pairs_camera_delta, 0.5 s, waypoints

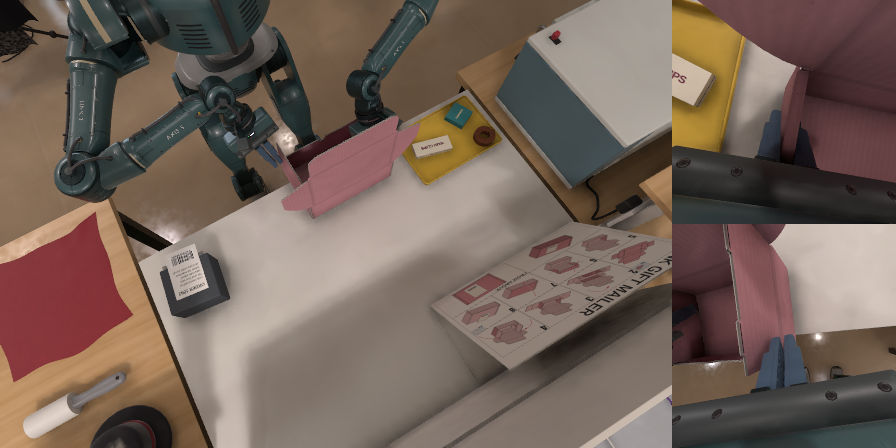R -145 -152 941, 44 50 74, -79 62 5, 4. L 119 -171 1033, 27 68 68, -87 48 -13, 9. Base. Camera 1826, -4 -31 -95

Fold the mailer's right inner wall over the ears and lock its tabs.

R: position x=+56 y=+29 z=-1 rotation rx=-7.0 ry=-2.0 rz=+3.2 grip=+57 | L: position x=+1 y=+0 z=+3 rotation rx=-0.3 ry=+0.3 rz=+0.2 grip=-9
